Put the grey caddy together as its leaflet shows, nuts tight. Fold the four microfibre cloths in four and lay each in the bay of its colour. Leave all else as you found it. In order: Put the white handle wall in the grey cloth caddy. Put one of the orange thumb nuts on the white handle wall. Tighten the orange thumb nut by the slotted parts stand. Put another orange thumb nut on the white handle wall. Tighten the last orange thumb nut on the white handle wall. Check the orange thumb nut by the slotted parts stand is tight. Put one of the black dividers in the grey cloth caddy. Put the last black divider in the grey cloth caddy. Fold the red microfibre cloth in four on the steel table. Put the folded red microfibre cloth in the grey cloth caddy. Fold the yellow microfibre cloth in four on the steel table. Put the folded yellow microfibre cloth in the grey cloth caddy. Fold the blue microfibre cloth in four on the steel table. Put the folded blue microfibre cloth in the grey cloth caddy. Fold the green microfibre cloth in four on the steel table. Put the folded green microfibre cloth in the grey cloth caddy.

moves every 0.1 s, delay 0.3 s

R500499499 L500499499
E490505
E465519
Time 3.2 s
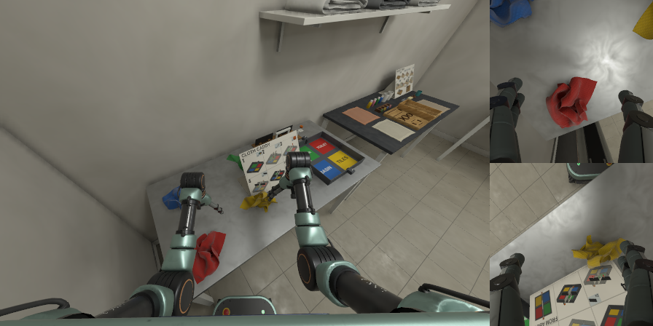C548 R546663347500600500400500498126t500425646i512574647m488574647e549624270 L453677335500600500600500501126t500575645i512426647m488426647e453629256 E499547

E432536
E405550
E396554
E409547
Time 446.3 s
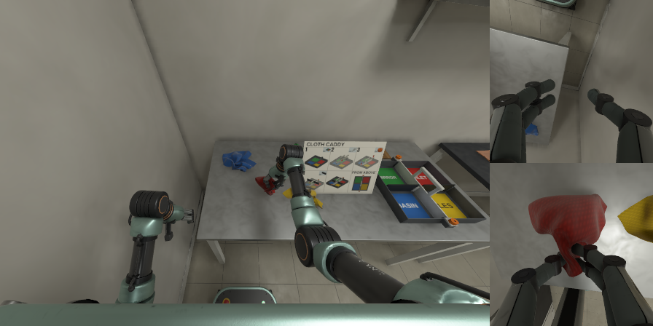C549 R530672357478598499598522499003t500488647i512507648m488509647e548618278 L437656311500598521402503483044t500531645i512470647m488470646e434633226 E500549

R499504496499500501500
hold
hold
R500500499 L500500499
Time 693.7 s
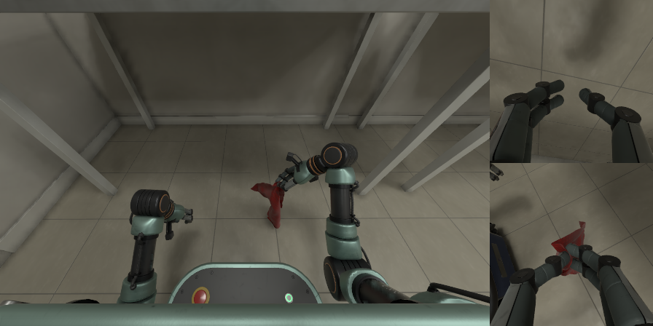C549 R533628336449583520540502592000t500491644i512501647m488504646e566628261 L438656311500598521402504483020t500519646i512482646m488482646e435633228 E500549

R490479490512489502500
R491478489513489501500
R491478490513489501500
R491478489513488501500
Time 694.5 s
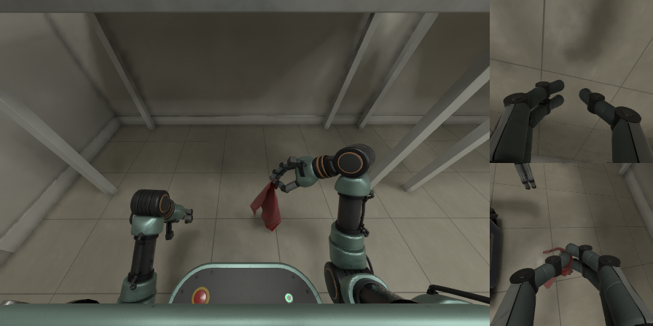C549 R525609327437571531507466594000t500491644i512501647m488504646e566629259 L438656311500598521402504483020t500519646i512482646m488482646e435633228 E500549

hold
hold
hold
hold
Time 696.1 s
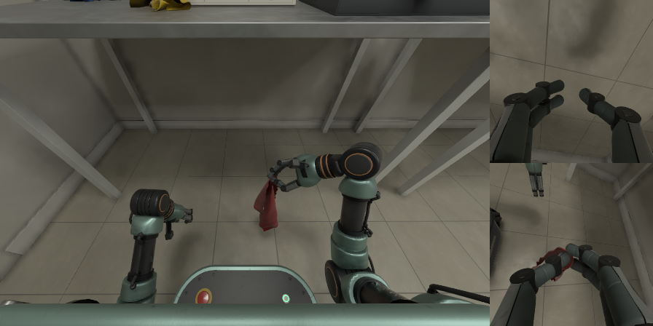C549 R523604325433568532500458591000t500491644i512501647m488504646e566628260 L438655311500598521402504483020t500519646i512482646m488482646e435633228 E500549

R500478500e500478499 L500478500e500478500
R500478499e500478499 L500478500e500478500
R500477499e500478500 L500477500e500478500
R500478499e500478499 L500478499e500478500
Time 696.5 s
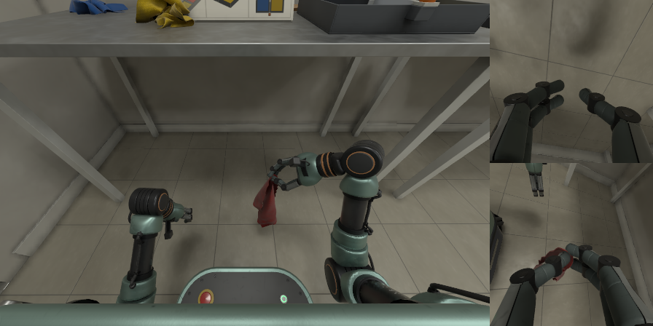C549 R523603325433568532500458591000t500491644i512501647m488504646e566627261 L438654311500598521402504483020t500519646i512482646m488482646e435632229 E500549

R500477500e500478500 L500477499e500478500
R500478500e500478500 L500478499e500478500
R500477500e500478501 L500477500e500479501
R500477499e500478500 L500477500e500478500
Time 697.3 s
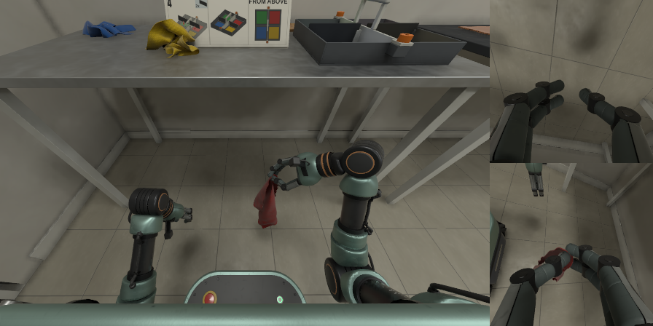C549 R523603325433568531500458591000t500491644i512501647m488504646e566628261 L438654311500598521402504483020t500519646i512482646m488482646e435633229 E500549

R500477500e500478500 L500477500e500477500
R500477500e500478500 L500478500e500478500
R500477499e500478500 L500477499e500478500
R500478499e501479499 L500478500e500478500
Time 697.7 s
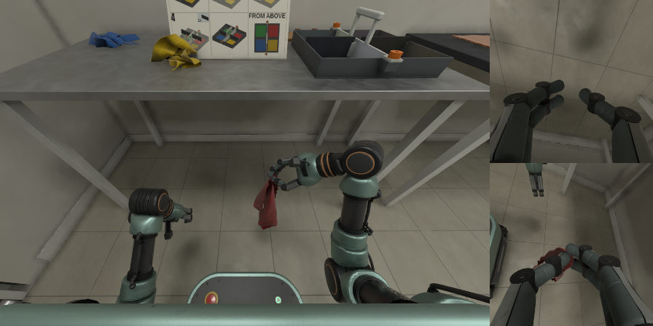C549 R523603325433568532500458591000t500491644i512501647m488504646e566627261 L438654311500598521402504483020t500519646i512482646m488482646e435632229 E500549

R500477499e501478500 L500477499e500478500
R500477500e500478500 L500477500e500478500
R500476499e500478501 L500476500e500478501
R500478499e500479499 L500478500e500478500
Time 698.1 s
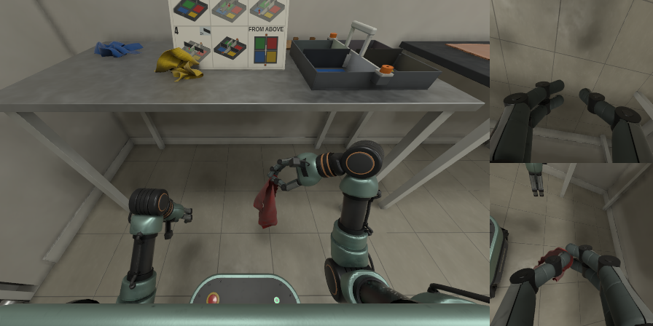C549 R523603325433568531500458591000t500491644i512501647m488504646e567627261 L438654311500598521402504483020t500519646i512482646m488482646e435632229 E500549

R500477499e500478500 L500477499e500478500
R500477500e500478500 L500477499e500478500
R500477500e500478500 L500477499e500478500
R500478499e500478499 L500478500e500478500
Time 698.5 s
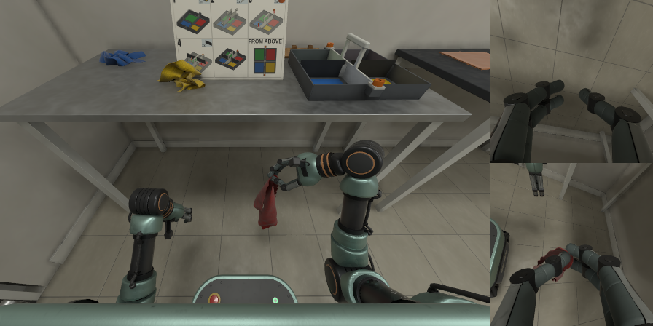C549 R523603325433568531500458591000t500491644i512500647m488504646e566627261 L438654312500598521402504483020t500519646i512482646m488482646e435632229 E500549

R500477499e500478500 L500477500e500478500
R500476499e500477501 L500476500e500478501
R500477499e500478501 L500477499e500478500
R500478499e500478499 L500478499e500478499
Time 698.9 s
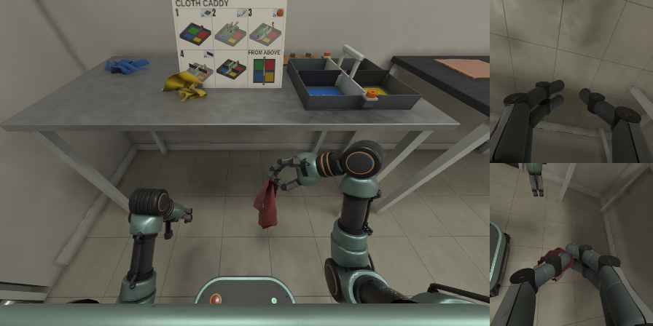C549 R523603325433568531500458591000t500491644i512500647m488504646e566627261 L438654311500598521402504483020t500519646i512482646m488482646e435632229 E500549

R500477499e500478500 L500477499e500478500
R500478499e500479500 L500478499e500478500
R500477500e500478500 L500478500e500478500
R500479500e500478498 L500480500e500478499
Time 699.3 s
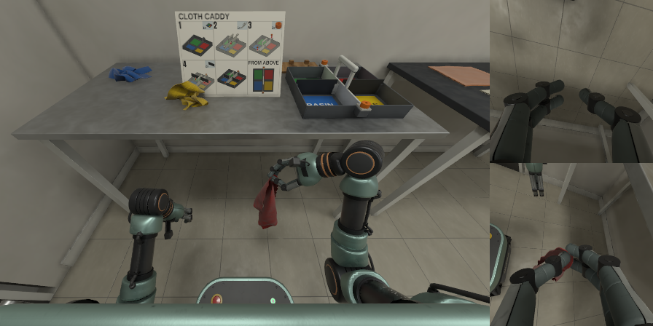C549 R523603325433568531500458591000t500491644i512500647m488504646e566627261 L438654311500598521402504483020t500519646i512482646m488482646e435632228 E500549

R500482499e500479495 L500482499e501478498
R500486499e500483495 L500486499e501481497
R500488499e500488497 L500489499e500487499
R500492499e500493500 L500492500e500493500
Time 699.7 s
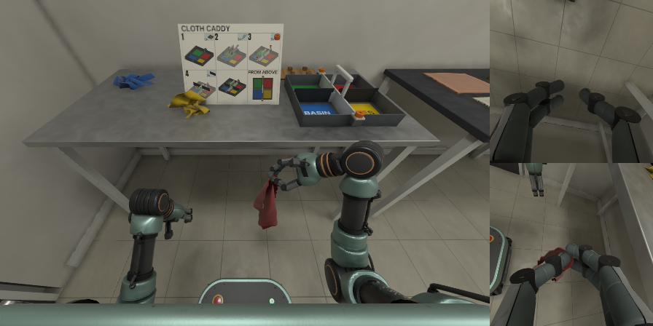C549 R523604325433568531500458591000t500491644i512500647m488504646e566627260 L438655311500598521402504483020t500519646i512482646m488482646e435632228 E500549

hold
hold
hold
hold
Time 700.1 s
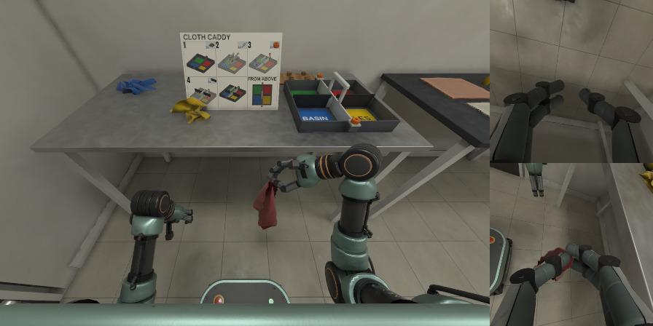C549 R523605325433568531500458591000t500491644i512500647m488504646e566628259 L438656311500598521402504483020t500519646i512482646m488482646e435633228 E500549

R500496500 L500496499
R500493500e500494501 L500493499e500495500
R500489499e500490500 L500490499e500490500
R500486499e500486498 L500487499e501485499
R500483499e500484499 L500484499e500484500
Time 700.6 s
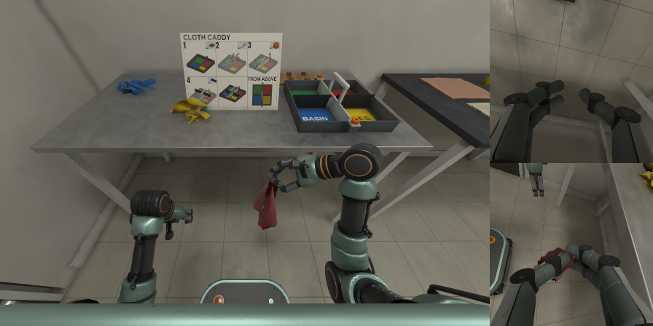C549 R523605325433568531500458591000t500491644i512500647m488504646e566628259 L438656311500598521402504483020t500519646i512482646m488482646e435633228 E500549

R500480499e500481500 L500480500e500481501
R500477499e500479501 L500477500e500479501
R500474499e501477503 L500474499e500478502
R500472499e501476505 L500472499e500478503
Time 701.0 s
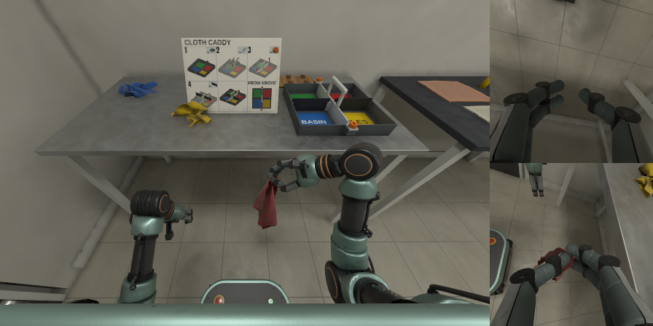C549 R523605325433568532500458591000t500491644i512500647m488504646e566627259 L438656311500598521402504483020t500519646i512482646m488482646e435632228 E500549

R500474499e501477503 L500474499e500478502
R500475499e500477502 L500475500e500478502
R500477499e500478500 L500477499e500478501
R500477499e500478500 L500477499e500478500
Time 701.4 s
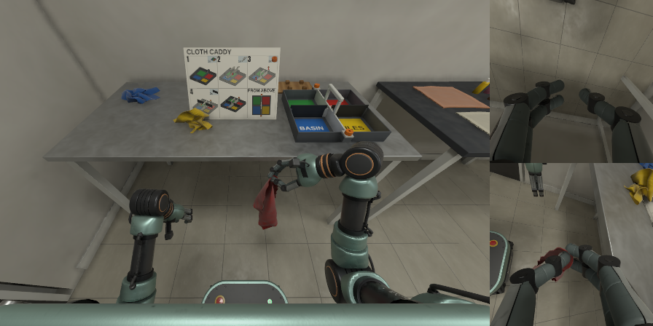C549 R523603325433567532500458591000t500491644i512500647m488504646e566627261 L438654311500598521402504483020t500519646i512482646m488482646e435632228 E500549

R500478499e500478500 L500478499e500478500
R500477499e500478500 L500477499e500478501
R500478499e500478500 L500478499e500478500
R500477499e500478500 L500477500e500478501
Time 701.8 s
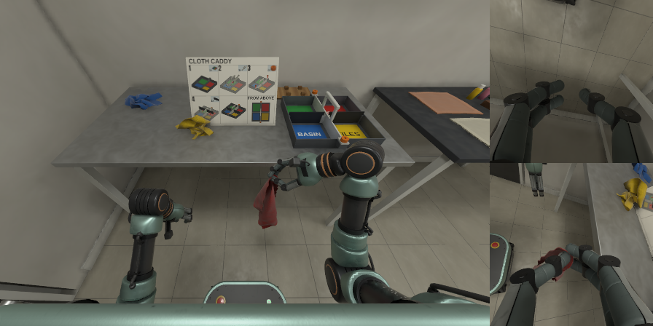C549 R523603325433568532500458591000t500491644i512500647m488504646e566627261 L438654311500598521402504483020t500519646i512482646m488482646e435632228 E500549

R500477499e500478500 L500478500e500478500
R500476499e500477501 L500476499e500478501
R500478499e500478500 L500478499e500478500
R500477499e500478499 L500477499e500477500
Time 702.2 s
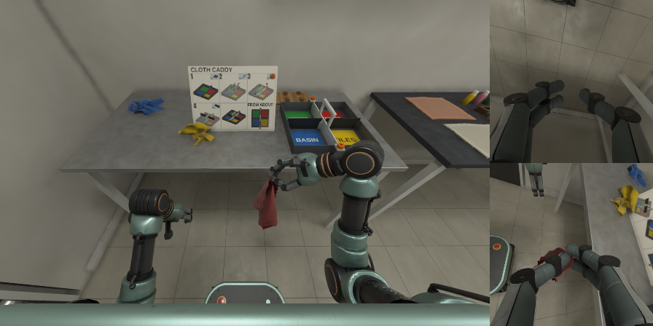C549 R523603325433568531500458591000t500491644i512500647m488504646e566627261 L438654311500598521402504483020t500519646i512482646m488482646e435632229 E500549

R500476499e500477500 L500477499e500477500
R500477499e500478500 L500477499e500478500
R500475499e500477501 L500475500e500477501
R500477499e500478500 L500477499e500478501
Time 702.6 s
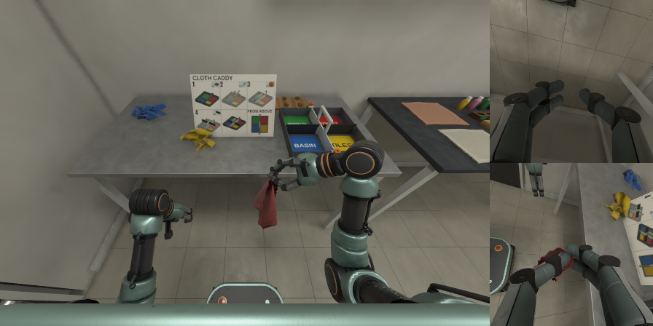C549 R523603325433568531500458591000t500491644i512500647m488504646e566627260 L438654311500598521402504483020t500519646i512482646m488482646e435632228 E500549

R500477499e500478500 L500477499e500478500
R500476499e500477501 L500476499e500478501
R500477499e500478500 L500476499e500478501
R500478499e500478500 L500478499e500478500
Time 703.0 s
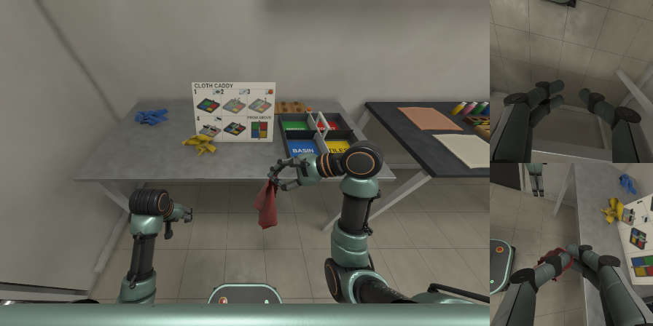C549 R523603325433568531500458591000t500491644i512500647m488504646e566627261 L438654311500598521402504483020t500519646i512482646m488482646e435632228 E500549

R500477499e500478500 L500478499e500478500
R500477499e500478500 L500478499e500478500
R500477499e501478500 L500477499e500478501
R500477499e501478500 L500477499e500478501
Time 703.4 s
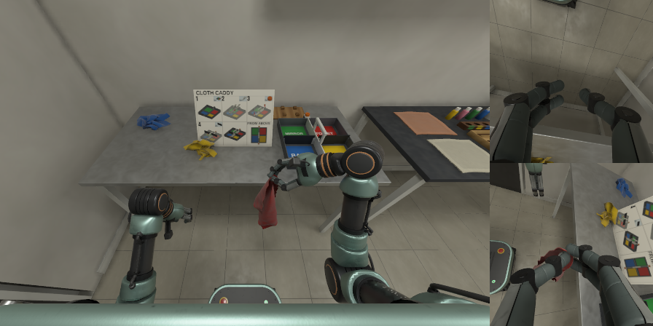C549 R523603325433568531500458591000t500491644i512500647m488504646e566627261 L438654311500598521402504483020t500519646i512482646m488482646e435632228 E500549

R500476499e500477500 L500476500e500477501
R500477499e500478499 L500477499e500477500
R500477499e500478500 L500477499e500478500
R500477499e500478500 L500477499e500478500
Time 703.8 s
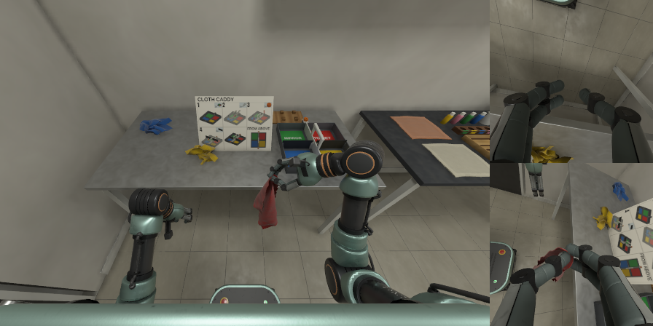C549 R523603325433567531500458591000t500491644i512500647m488504646e566627261 L438654311500598521402504483020t500519646i512482646m488482646e435632228 E500549

R500478499e500478500 L500478499e500478500
R500477499e500478500 L500477499e500478501
R500477499e500478500 L500477499e500478500
R500476498e501477500 L500476499e500478501
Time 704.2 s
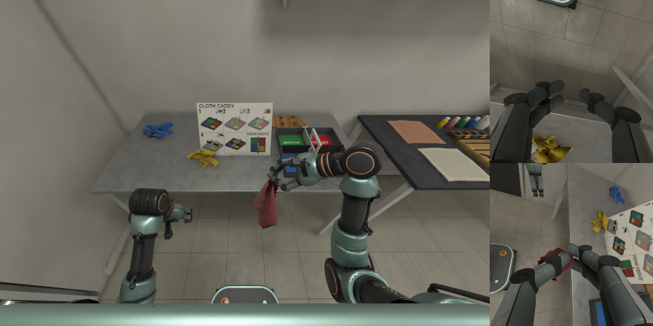C549 R523603325433568531500458591000t500491644i512500647m488504646e566627260 L438654311500598521402504483020t500519646i512482646m488482646e435632228 E500549

R500478498e501479499 L500478499e501478500
R500478499e500478499 L500478499e501478500
R500481499e500479497 L500481499e501478499
R500483499e500481495 L500484499e501479498
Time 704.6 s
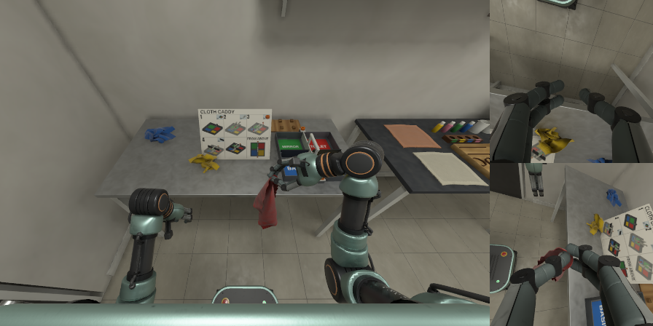C549 R523603325433568531500458591000t500491644i512500647m488504646e567627260 L438654311500598521402504483020t500519646i512482646m488482646e435632228 E500549

R500487499e500485497 L500487499e501484498
R500490499e500491499 L500491499e500490500
Re500495501 L500494499e500495501
R500496499
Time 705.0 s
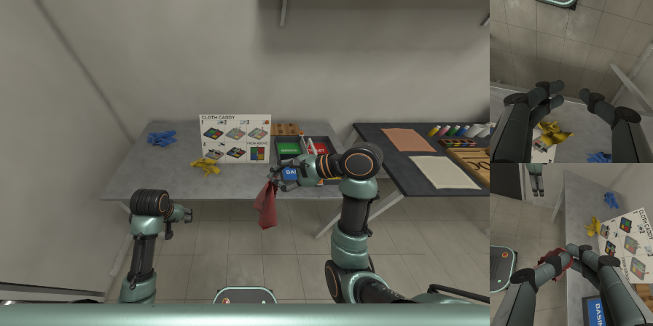C549 R523605325433568531500458591000t500491644i512500647m488504646e566628259 L438656311500598521402504483020t500519646i512482646m488482646e435632227 E500549

hold
L500498499
hold
hold
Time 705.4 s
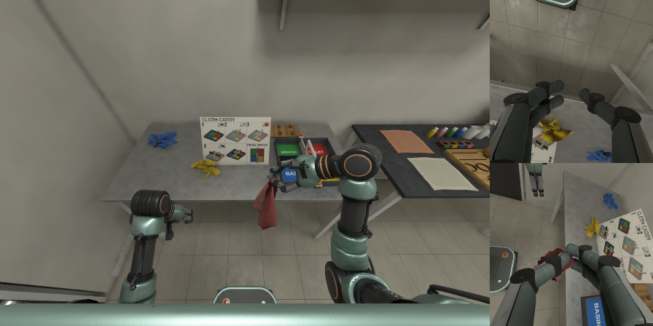C549 R523605325433568531500458591000t500491644i512500647m488504646e566629259 L438656311500598521402504483020t500519646i512482646m488482646e435633227 E500549

B500501500
B501505500
B503513500
B506521500
B508530500
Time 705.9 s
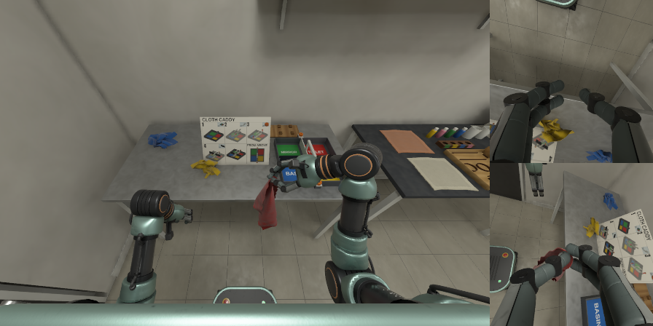C549 R523605325433567531500458591000t500491644i512500647m488504646e566628259 L438656311500598521402504483020t500519646i512482646m488482646e434633227 E500549

B510537500
L497500500 B511544500
B513550500
B514556500
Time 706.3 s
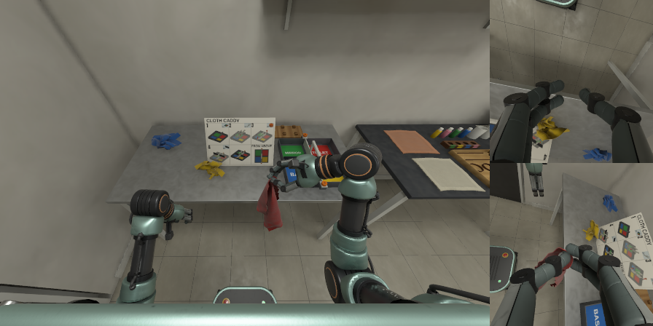C549 R522605325433567531500458591000t500491644i512500647m488504646e565628259 L437656312500598521402504483020t500519646i512482646m488482646e433633228 E500549

B515560500
B516563500
B517567501
B518572501
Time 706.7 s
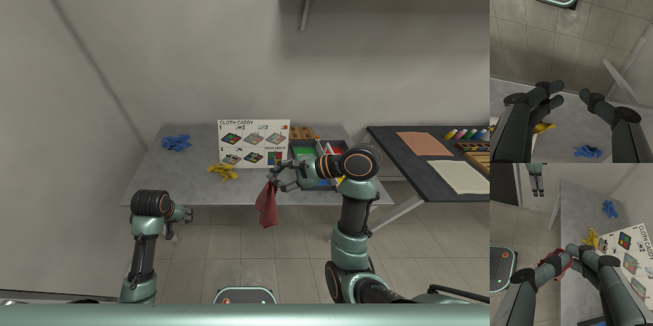C549 R522605325433567531500458591000t500491644i512500647m488504646e566628259 L438656312500598521402503483020t500519646i512482646m488482646e434633228 E500549

B519574500
B519575500
B519574500
B518572500
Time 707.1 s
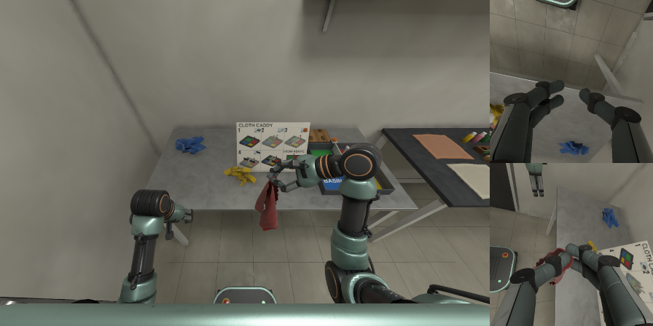C549 R523605325433567531500458591000t500491644i512500647m488504646e566628259 L438656311500598521402504483020t500519646i512482646m488482646e434633228 E500549

B518570500
B518568500
B517566500
B515560500
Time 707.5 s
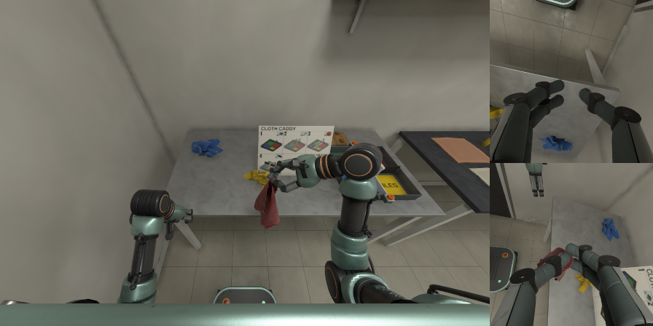C549 R523605325433568531500458591000t500491644i512500647m488504646e567628259 L438656311500598521402504483020t500519646i512482646m488482646e436633227 E500549

B514555500
B513549500
B511542501
B509536501
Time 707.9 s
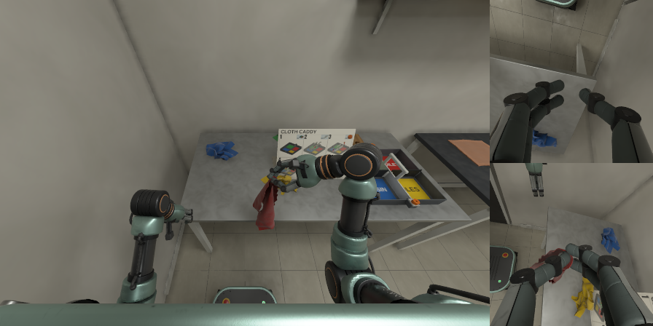C549 R523605325434568531500458591000t500491644i512500647m488504646e567628259 L438656311500598521402504483020t500519646i512482646m488482646e436633227 E500549

B507528500
B505521500
B503513500
hold
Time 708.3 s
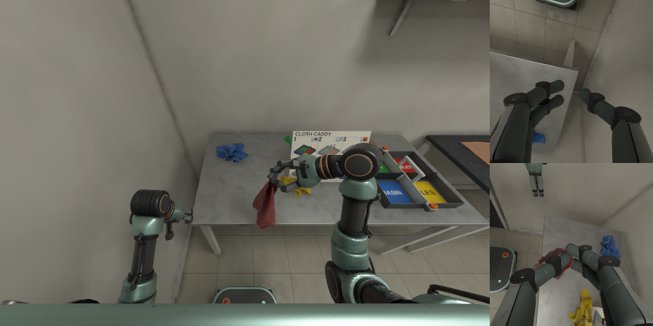C549 R523605325434568531500458591000t500491644i512500647m488504646e567628259 L438656311500598521402504483020t500519646i512482646m488482646e436633227 E500549

hold
hold
hold
hold
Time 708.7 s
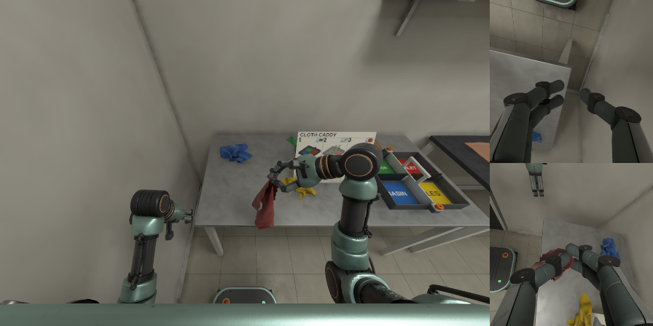C549 R523605325433568531500458591000t500491644i512500647m488504646e567628259 L438656311500598521402504483020t500519646i512482646m488482646e436633227 E500549

hold
hold
hold
hold
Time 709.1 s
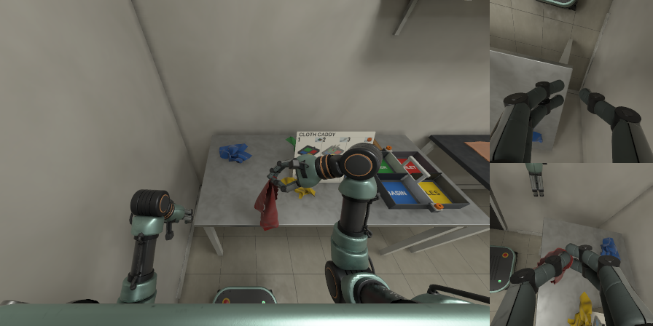C549 R523605325433568531500458591000t500491644i512500647m488504646e566628259 L438656311500598521402504483020t500519646i512482646m488482646e435633227 E500549

hold
hold
hold
hold
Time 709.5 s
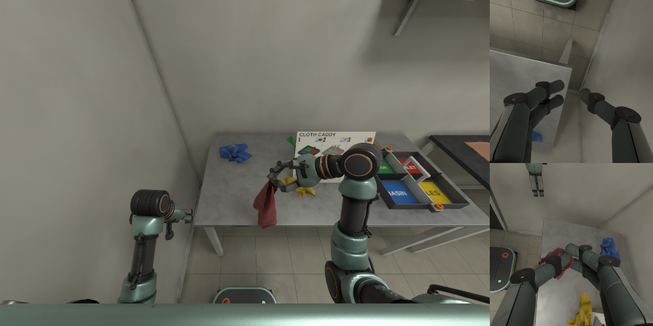C549 R523605325433568531500458591000t500491644i512500647m488504646e566628259 L438656311500598521402504483020t500519646i512482646m488482646e435633227 E500549

hold
hold
hold
hold
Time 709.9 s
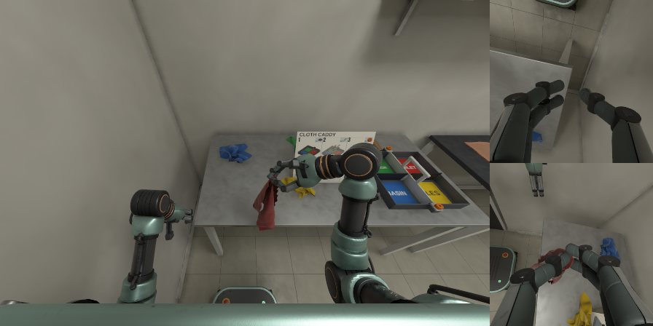C549 R523605325433568531500458591000t500491644i512500647m488504646e566628259 L438656311500598521402504483020t500519646i512482646m488482646e435633227 E500549

hold
hold
hold
hold
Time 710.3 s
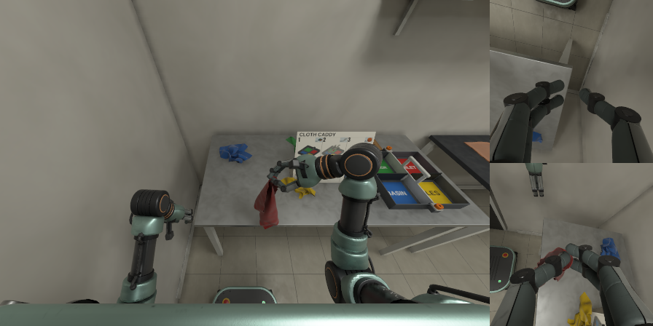C549 R523605325433568531500458591000t500491644i512500647m488504646e566628259 L438656311500598521402504483020t500519646i512482646m488482646e435633227 E500549

hold
hold
hold
hold
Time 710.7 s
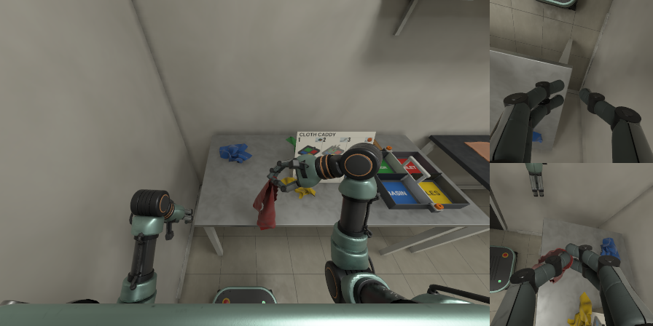C549 R523605325433568531500458591000t500491644i512500647m488504646e566628259 L438656311500598521402504483020t500519646i512482646m488482646e435633227 E500549

hold
hold
hold
hold
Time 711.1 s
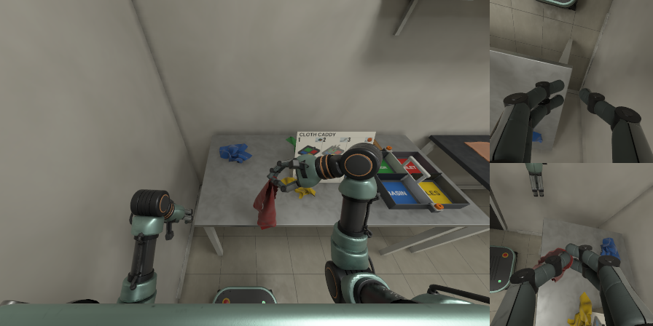C549 R523605325433568531500458591000t500491644i512500647m488504646e566628259 L438656311500598521402504483020t500519646i512482646m488482646e435633227 E500549

hold
hold
hold
hold
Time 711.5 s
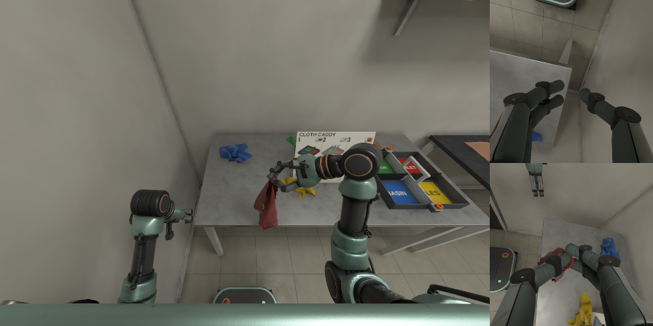C549 R523605325433568531500458591000t500491644i512500647m488504646e566628259 L438656311500598521402504483020t500519646i512482646m488482646e435633227 E500549

hold
hold
hold
hold
